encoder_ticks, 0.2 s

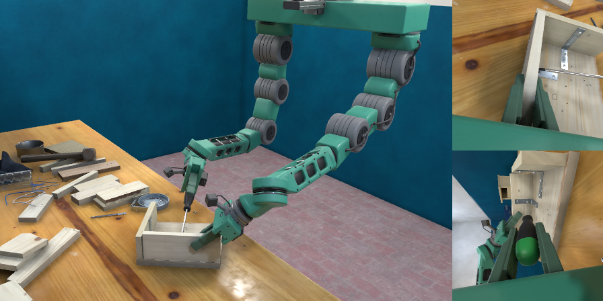R joints -5 -2 11 89 73 -48 -154, 613 -47 82, 74 64 -22, 1 -34 -94, 27. L joints 2 35 32 20 64 -70 133, 749 117 61, 50 -58 -64, -76 -65 0, 14. Torso joints 255. Base. Camera 1410 844 692, -68 -64 -36, -69 73 2
1995,2030,2171,3057,2876,1498,290,27,2071,2445,2410,2275,2772,1256,3563,14,255,0,0,2048

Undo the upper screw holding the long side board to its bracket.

1996,2024,2170,3063,2880,1501,280,1,2072,2452,2404,2271,2782,1251,3558,0,255,0,0,2048
